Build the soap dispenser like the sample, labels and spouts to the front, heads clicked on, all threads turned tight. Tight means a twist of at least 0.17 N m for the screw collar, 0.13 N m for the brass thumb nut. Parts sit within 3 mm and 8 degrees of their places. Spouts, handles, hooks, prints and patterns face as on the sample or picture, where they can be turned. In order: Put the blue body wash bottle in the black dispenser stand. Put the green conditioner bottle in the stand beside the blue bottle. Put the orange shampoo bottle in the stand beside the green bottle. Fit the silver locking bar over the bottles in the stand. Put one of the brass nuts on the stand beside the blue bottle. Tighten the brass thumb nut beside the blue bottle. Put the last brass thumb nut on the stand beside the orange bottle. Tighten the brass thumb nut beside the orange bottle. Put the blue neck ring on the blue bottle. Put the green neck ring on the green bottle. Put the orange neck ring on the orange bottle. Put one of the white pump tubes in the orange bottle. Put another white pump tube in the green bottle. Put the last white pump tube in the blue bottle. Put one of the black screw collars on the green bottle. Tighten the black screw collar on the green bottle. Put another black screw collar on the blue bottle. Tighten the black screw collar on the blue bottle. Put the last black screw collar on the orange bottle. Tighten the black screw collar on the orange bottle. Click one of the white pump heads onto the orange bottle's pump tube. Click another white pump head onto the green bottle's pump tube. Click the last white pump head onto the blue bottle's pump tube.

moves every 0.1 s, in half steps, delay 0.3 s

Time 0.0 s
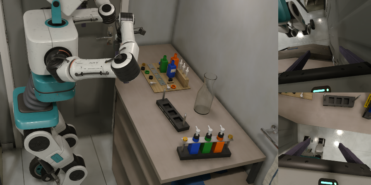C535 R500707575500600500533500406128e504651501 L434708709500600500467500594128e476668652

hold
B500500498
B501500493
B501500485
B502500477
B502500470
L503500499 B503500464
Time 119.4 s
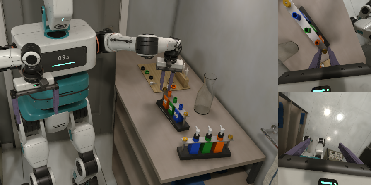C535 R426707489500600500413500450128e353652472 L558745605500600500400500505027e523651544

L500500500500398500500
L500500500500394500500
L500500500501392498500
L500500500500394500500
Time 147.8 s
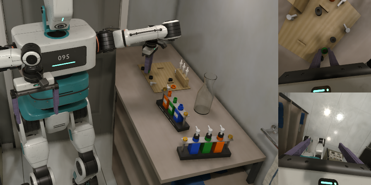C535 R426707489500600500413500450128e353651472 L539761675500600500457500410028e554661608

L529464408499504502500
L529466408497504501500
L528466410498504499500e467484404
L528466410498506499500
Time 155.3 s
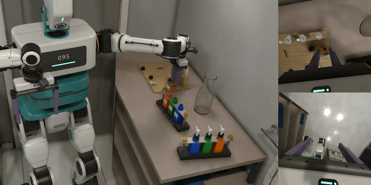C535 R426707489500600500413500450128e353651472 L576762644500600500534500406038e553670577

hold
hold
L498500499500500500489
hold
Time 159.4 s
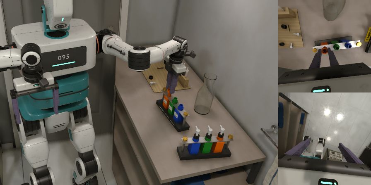C535 R426707489500600500413500450128e353651472 L563741594500600501542500409028e517663535

L500514500
hold
hold
L500504500500500500510
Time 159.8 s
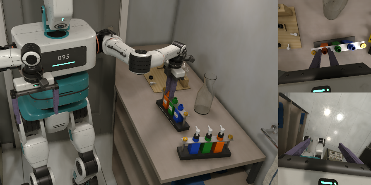C535 R426707489500600500413500450128e353651472 L563745594500600501542500409028e518665535

hold
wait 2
L500498500
L500484500
L501468503500498500485
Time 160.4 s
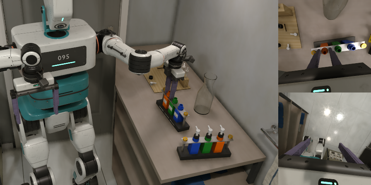C535 R426708489500600500413500450128e353651472 L563746594500600501542500409038e518666535

L507446522500492500500
L512434544499484502500
L522452573499474502500
L529474594500466500500
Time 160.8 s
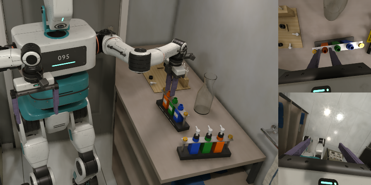C535 R426707489500600500413500450128e353651472 L564739596501600501544500410038e518662536

L531486603500464500500
L530488605500464500500
L531488603500462500500
L531488603501462498500
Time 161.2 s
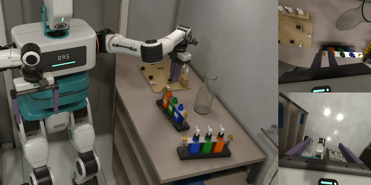C535 R426707489500600500413500450128e353651472 L569731615499600500564500423023e533658550

L531488603503464499500
L531488603503464499500
L531488603501462498500
L531488603501462498500
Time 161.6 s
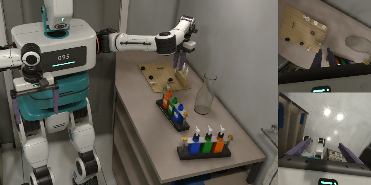C535 R426707489500600500413500450128e353651472 L577728642499600500585501448023e547658570

L531492601501464498500
L529500594501468498500
L521518564501478498500
L513534532501488498500
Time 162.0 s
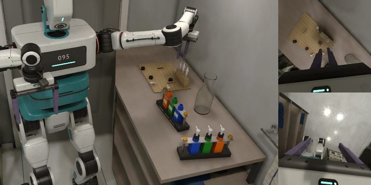C535 R426707489500600500413500450128e353651472 L583726664499600499596501474023e554660593

L508532509
L502520501
L500510500
hold
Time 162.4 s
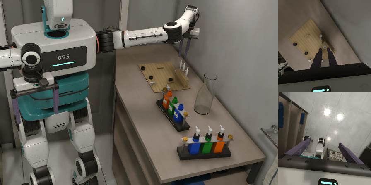C535 R426707489500600500413500450128e353651472 L585731671500600499598500482023e555663603

hold
hold
hold
L501506498502500501500
L501516498
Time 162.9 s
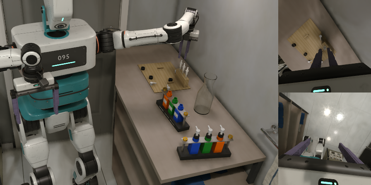C535 R426707489500600500413500450128e353651472 L585733671500600499598500482023e555663603

L502528501
L502534501
L500528500
L498520499
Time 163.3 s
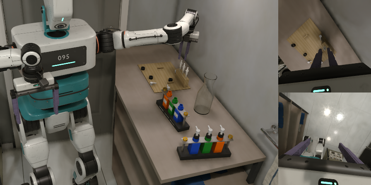C535 R426707489500600500413500450128e353651472 L586737671500600500598500482023e555664602

L500510500
hold
hold
L500500500500500500485
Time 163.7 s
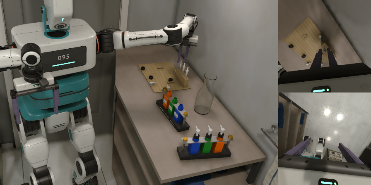C535 R426707489500600500413500450128e353651472 L586741671500600500598500482023e556665602

hold
hold
hold
hold
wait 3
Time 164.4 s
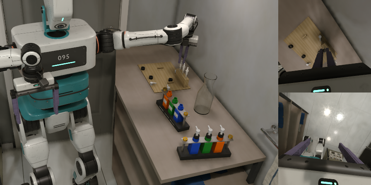C535 R426707489500600500413500450128e353651472 L586741671500600500598500482008e556665602

L500486500
L500468500
L501440498
L497418497
L484414490500498500500
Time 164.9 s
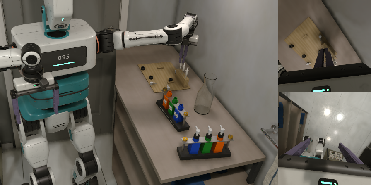C535 R426707489500600500413500450128e353651472 L586736671500600500598500482008e556664602

L467422480
L440448465
L422474448500498500500
L420486437
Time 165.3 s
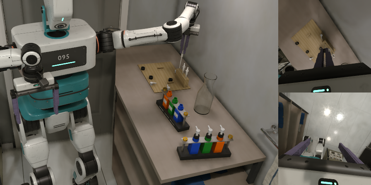C535 R426707489500600500413500450128e353651472 L580718668500600501598500483008e554659599

L422488431499496502500
L428486425
L437484417499498504500e471506416
L451484407499496504500
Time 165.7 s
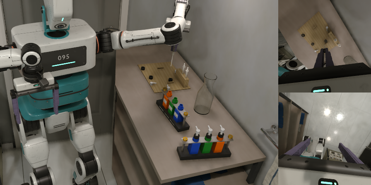C535 R426707489500600500413500450128e353651472 L563714653501600501599499485008e550655581

L465484404e450496411
L479484400499496502500e437488411
L492484398e433496416
L507486397499498504500e428492427
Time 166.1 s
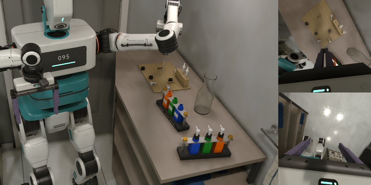C535 R426707489500600500413500450128e353651472 L554711635501600501599499487008e542655562

L519486399499496504500e422480438
L530486400e430484451
L536488407498498499500e441488463
L535504421498498499500e456492474
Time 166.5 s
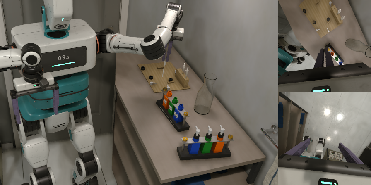C535 R426707489500600500413500450128e353652472 L556707610500600501599501490008e525653545

L529520440e474506483
L517528468e491516489
L508526490e500514494
L503516499e501504498
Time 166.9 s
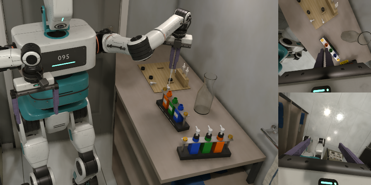C535 R426708489500600500413500450128e353651472 L563708595500600501600500491008e515653538

hold
hold
hold
hold
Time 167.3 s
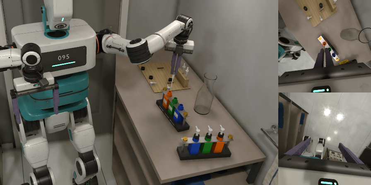C535 R426707489500600500413500450128e353651472 L564712594500600500600500491008e515655537

L499510502
L497522503
L499530504
L500534500
L500538500498498499500
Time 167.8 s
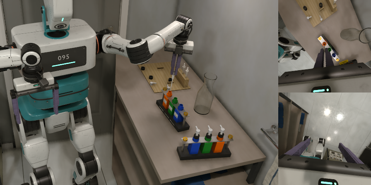C535 R426707489500600500413500450128e353651472 L563715594500600500600500491008e515656537

L500544500
L500550500500500500500
L500552500
L500544500
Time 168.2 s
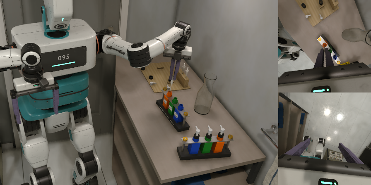C535 R426707489500600500413500450128e353651472 L563724594500600499600500491008e517660536

L500536500
L500530500
L500530500
L500526500
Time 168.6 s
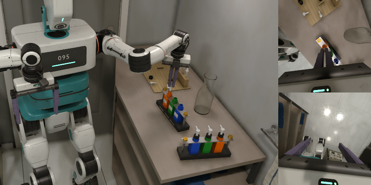C535 R426707489500600500413500450128e353651472 L563733594500600500600500491008e517665535

L500522500
L500512500
hold
L500502500
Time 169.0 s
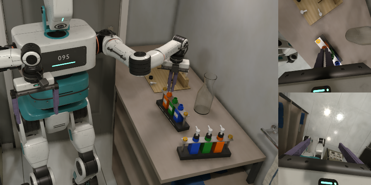C535 R426707489500600500413500450128e353651472 L563739594500600500600500491008e518668535

hold
L500502500500500500510
hold
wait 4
L500498500
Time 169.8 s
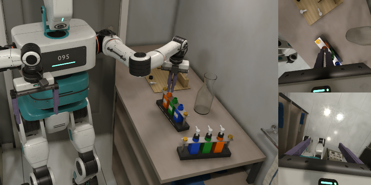C535 R426707489500600500413500450128e353652472 L563739594500600500600500491018e518668535

L500486500
L501472503500500500505
L509460522496502501500
L518456546493502502500
L527468570491502501500
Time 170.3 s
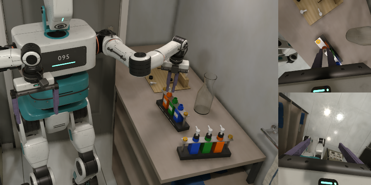C535 R426707489500600500413500450128e353651472 L564736595500600500600500491018e518667535

L533482583489504501500
L535490590489504501500
L535490590489504501500
L533490589489502501500
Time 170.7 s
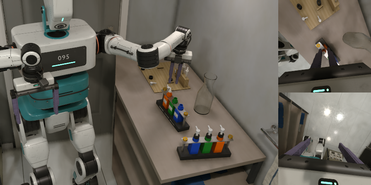C535 R426707489500600500413500450128e353652472 L569729609499600493599500489023e532659548

L533490589489502501500
L535488590487504500500
L534488592487504500500
L535490590489502501500
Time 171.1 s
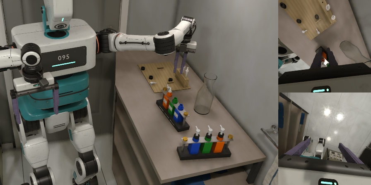C535 R426707489500600500413500450128e353652472 L576727629497599484599501486023e547655572

L536490588489502501500
L532496585489502501500
L529508577492502499500e496510617
L519524549494502498500e491506575
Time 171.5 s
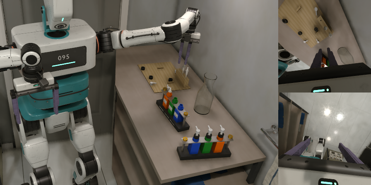C535 R426707489500600500413500450128e353652472 L584724649495597474599501483023e553656600

L510532520
L505526504
L503516499
L500508500
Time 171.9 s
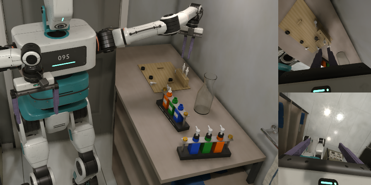C535 R426707489500600500413500450128e353651472 L588729661494595469598500482023e552659617

hold
hold
hold
hold
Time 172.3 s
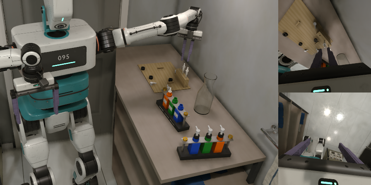C535 R426707489500600500413500450128e353651472 L588731661495595470598500482023e553660617

L503508499
L503518499
L503528499499500502500
L503536499
L500532500
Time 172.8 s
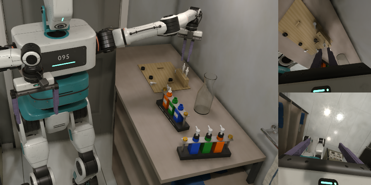C535 R426707489500600500413500450128e353651472 L588733660495595470598500482023e553660617

L500522500
L500510500
hold
hold
